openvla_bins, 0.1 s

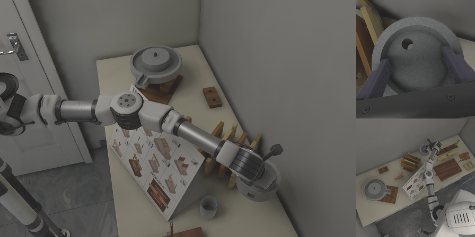R 256 175 927, 39 27 88, 69 54 -48, 78. Base. Camera 1020, 0 -66 -75

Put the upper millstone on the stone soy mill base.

126 109 130 129 123 124 213 128 128 128
